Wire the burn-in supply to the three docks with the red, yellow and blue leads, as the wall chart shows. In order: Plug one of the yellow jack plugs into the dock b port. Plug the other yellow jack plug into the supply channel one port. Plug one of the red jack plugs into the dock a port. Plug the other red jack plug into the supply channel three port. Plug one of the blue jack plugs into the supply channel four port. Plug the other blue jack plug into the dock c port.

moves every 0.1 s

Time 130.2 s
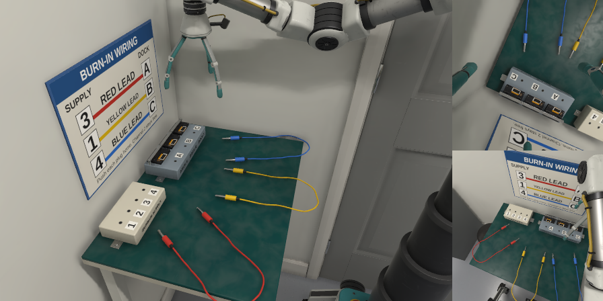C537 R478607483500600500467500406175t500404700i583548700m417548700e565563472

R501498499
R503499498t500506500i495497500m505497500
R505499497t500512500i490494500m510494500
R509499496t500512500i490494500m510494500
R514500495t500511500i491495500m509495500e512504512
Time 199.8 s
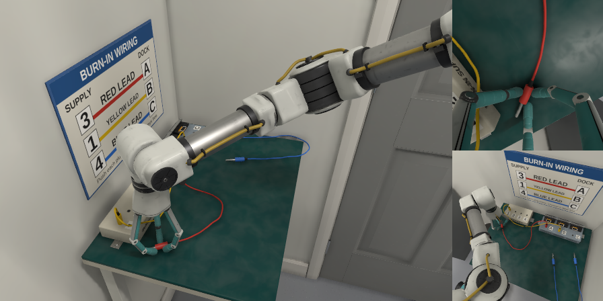C537 R459662377500600500520500402016t500485700i510507699m487508699e546571405

R503500499499500505500t500513496i490492496m512489495
R505500500497500516500t500512496i493493497
R508500501495500525500m510488495
R510501501493500531500
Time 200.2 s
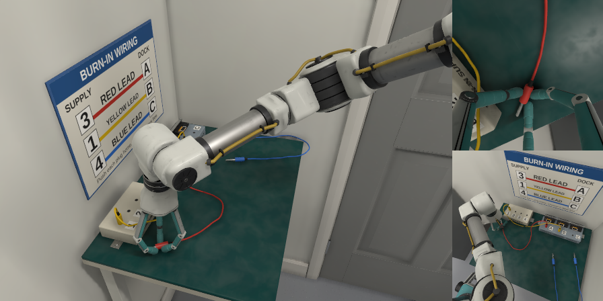C537 R460662377485599498520501402013t500485699i507506698m488508699e555573411

R510502501493500532500i495492497
R509502500493500533500
R508503500493500533500i498492498m509487495
R508503499493500533500i500491499m503490498
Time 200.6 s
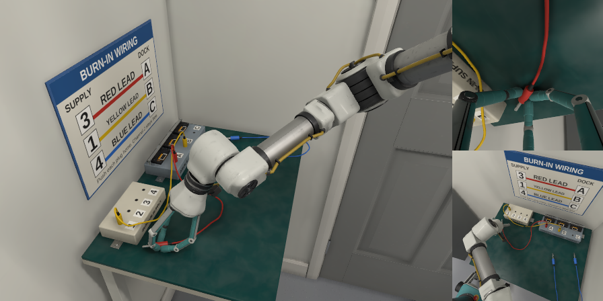C537 R460662377450586490520500402009t500485699i505506697m492506697e578579420

R507501499494499527500
R506497498496499517500i502491499m501490498
R503491498
R501485498
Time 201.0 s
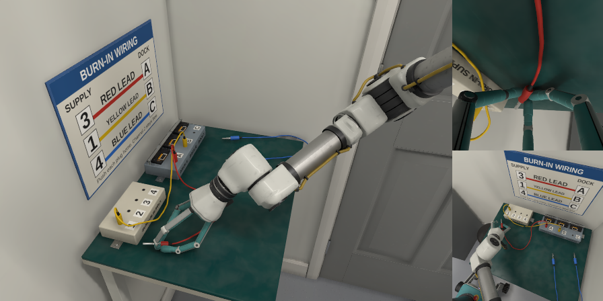C537 R460661377432572486520500402009t500484700i506506697m492505698e591584419

R500485499
R500489499500500501500t500514495i501490499m500491498
hold
hold
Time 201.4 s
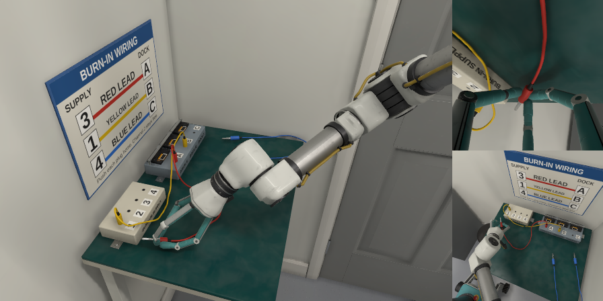C537 R460657377431571485520500402010t500484699i506505698m492505697e592583420

hold
R501491499t500521492i499488497m503489497
R501484500499502500500t500526490i492484494m508485495
R500474501493509500500t500523491i492483493m509484494
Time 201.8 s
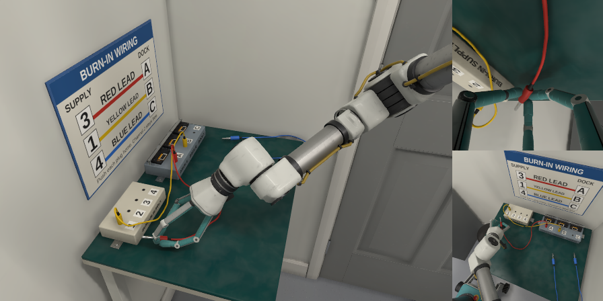C537 R460655377431571486520499402009t500485699i506505698m492505697e592582421

R499470502485518500500t500522492
R499469504477528500500i494483494m508484494
R499472506471535501500i495483495m507484495
R499475507468539501500
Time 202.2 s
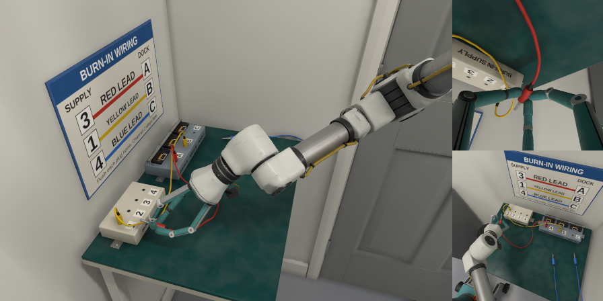C537 R459645379427568489492476403008t500484699i505505697m493505697e597586418

R498479509466540502500
R498481509464539504500t500523491m506484495
R497484510463539505500
R497486511463539506500
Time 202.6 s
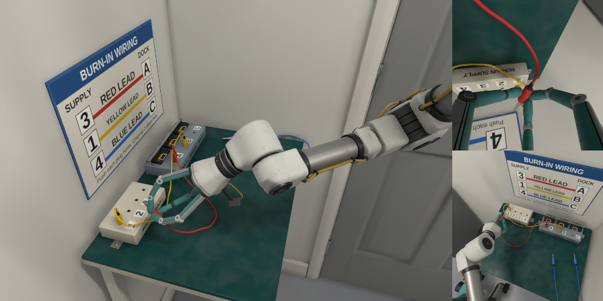C537 R458638382422563496454440435008t500484699i505505697m493505697e603597405

R497487511462538506500
R497489511462537507500
R496490512461536509500
R496492512461536510500
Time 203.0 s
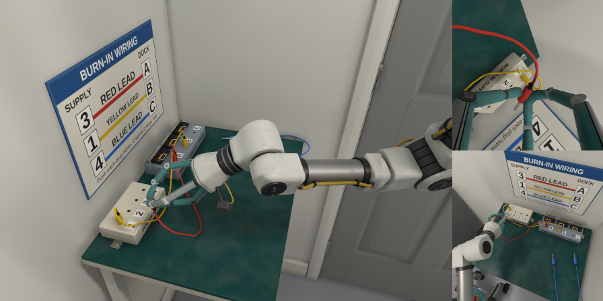C537 R456634387418557504443418493008t500484699i505505697m493505697e605607383

R495492513460535511500
R495494513460534511500
R494495514459533513500
R493497514459532514500
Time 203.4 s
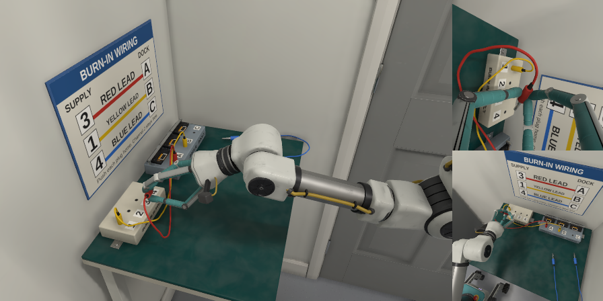C537 R454631393414550512463423553008t500484699i505505697m493505697e602612358

R493498515459531515500
R491499516459529515500e470494444
R490501517458528516500e474493462
R487504519458527517500e477494480
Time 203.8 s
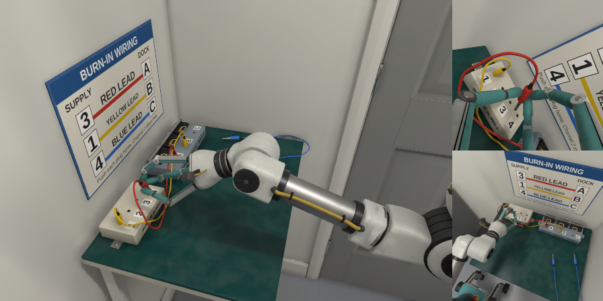C537 R450631399412542520500458591008t500484699i505505697m493505697e592611338

R485508520460525517500e479495491
R482512520468520515500e476496497
R480515519477514511500e474495501
R482515514487508506500e478496504
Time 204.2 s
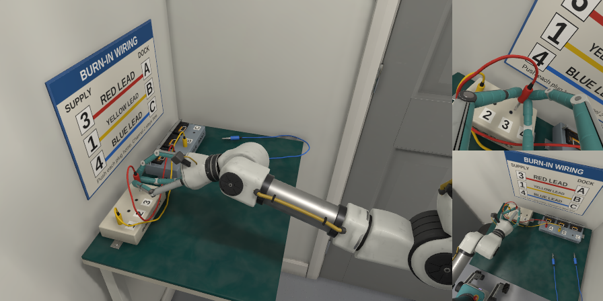C537 R444634407411536526528499596008t500484699i505505697m493505697e585610336

R487513508t500524491i496483495m505484496
R493508503
hold
hold
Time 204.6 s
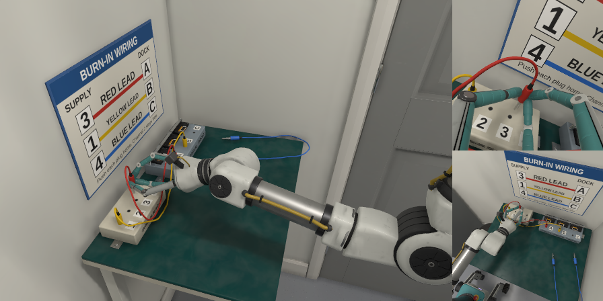C537 R441638409411536527531505595008t500484699i505505697m493505698e581609338

hold
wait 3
R500499498
hold
hold
